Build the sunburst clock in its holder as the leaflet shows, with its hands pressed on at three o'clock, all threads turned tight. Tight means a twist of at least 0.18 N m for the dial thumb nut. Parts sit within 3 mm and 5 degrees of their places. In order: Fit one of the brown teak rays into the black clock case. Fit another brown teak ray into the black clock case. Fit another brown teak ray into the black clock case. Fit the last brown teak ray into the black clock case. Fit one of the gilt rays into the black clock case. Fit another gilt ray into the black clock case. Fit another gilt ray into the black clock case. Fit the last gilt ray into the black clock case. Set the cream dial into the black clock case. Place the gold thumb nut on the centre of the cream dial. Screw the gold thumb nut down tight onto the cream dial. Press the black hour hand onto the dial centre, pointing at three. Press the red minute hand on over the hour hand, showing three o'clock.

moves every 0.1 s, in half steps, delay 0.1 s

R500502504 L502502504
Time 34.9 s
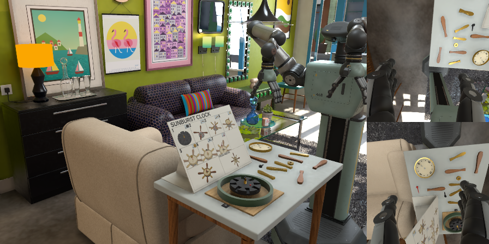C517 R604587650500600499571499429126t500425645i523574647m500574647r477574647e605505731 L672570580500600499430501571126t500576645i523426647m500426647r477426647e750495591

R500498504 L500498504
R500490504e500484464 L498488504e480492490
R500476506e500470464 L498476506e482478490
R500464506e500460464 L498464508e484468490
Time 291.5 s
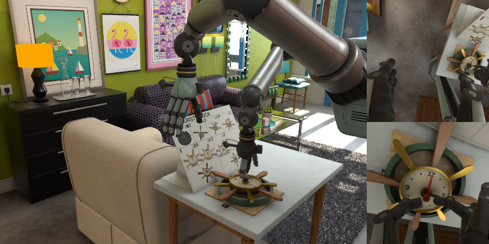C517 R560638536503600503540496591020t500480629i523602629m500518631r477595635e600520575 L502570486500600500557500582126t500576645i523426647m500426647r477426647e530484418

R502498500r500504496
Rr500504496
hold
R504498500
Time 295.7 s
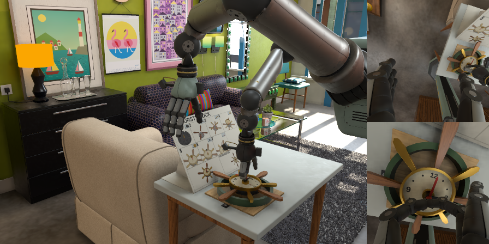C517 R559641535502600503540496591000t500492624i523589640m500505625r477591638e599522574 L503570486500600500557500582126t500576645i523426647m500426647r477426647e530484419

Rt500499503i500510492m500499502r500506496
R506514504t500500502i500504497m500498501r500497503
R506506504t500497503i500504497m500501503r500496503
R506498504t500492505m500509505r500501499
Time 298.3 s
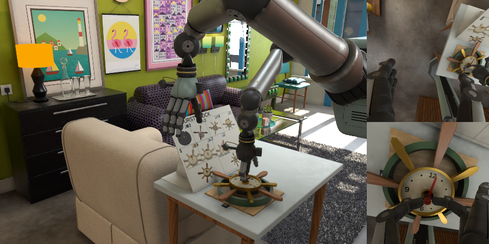C517 R560641535503600503540496591014t500483629i523601631m500515631r477602629e599522574 L502570486500600500557500582126t500576645i523426647m500426647r477426647e530484418

Rt500503500m500495500
Rt500499499m500499499
R502500500i500500499r500499501
R502498500i500499500r500498502
R502496500r500497502
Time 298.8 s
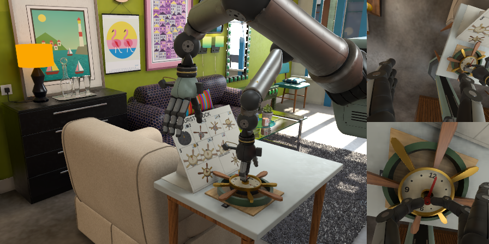C517 R560641535503600503540496591011t500484629i523601630m500513631r477602629e599522574 L502570486500600500557500582126t500576645i523426647m500426647r477426647e530484418

R502492500i500501499r500498502
R504492500m500498499
R504492500t500501500m500499500r500499501
Rm500499500r500499500
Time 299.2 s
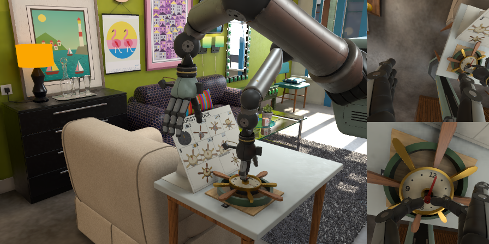C517 R560640535503600503540496592011t500483628i523597634m500512630r477600631e599522574 L502570486500600500557500582126t500576645i523426647m500426647r477426647e530484418

Ri500505495r500502498
Rt500505501m500496501
hold
Rt500505500m500501500
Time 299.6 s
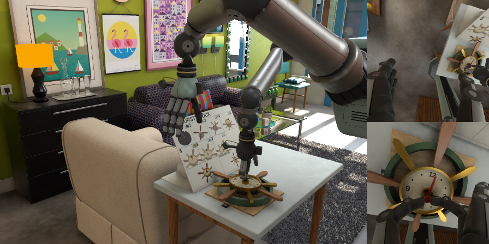C517 R560639535503600503540496591009t500485628i523598634m500511630r477601630e599521574 L502570486500600500557500582126t500576645i523426647m500426647r477426647e530484418

Rt500500499m500498498
Ri500504497m500498498r500499501
Rr500498502
R502498500t500501500i500502499m500499500r500499501
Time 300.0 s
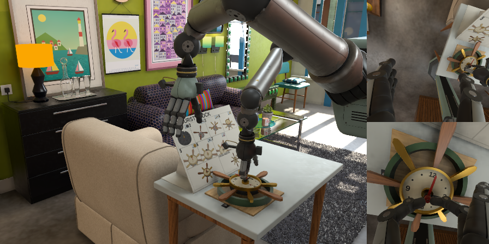C517 R560639535503600503540496591007t500486629i523599633m500511631r477602630e599521574 L502571486500600500557500582126t500576645i523426647m500426647r477426647e530484418

R502496500i500498502m500501501r500500499
Rt500500501r500501499
Rm500502500
Rt500498500m500502500
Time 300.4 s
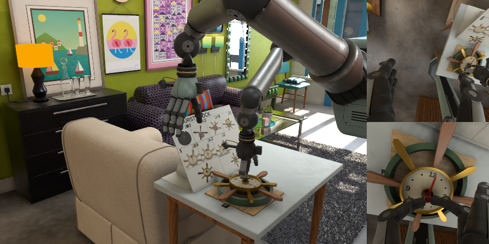C517 R560639535503600503540496591008t500486629i523598633m500512632r477602630e599521574 L502570486500600500557500582126t500576645i523426647m500426647r477426647e530484418

Rt500496500i500502498m500505499
Rt500492499i500503497m500507499
Rt500492500i500504496m500508499
Rm500506500r500501499
R502490500t500499500m500501500
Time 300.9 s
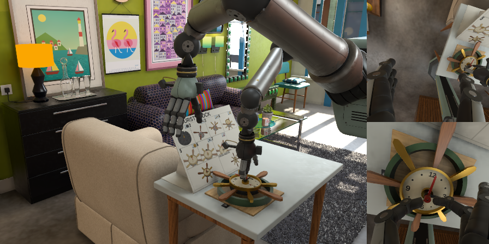C517 R560639535503600503540496591020t500481629i523600631m500518631r477602630e599521574 L502570486500600500557500582126t500576645i523426647m500426647r477426647e530484418

R502476500t500498500m500502500
R510454506t500495500i500501499m500505500
R526428516498500502500t500491500m500509500
R546420533t500490500m500510500
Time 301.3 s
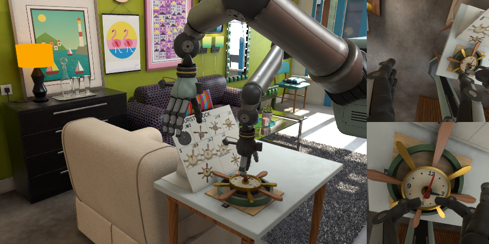C517 R560634536503600503540496591026t500478629i523602629m500521631r477603629e600517576 L502571486500600500557500582126t500576645i523426647m500426647r477426647e530484418

R571430551t500492500
R589444563498500500500e573446573
R597456571e585454577
R599464573498500500500e593464573
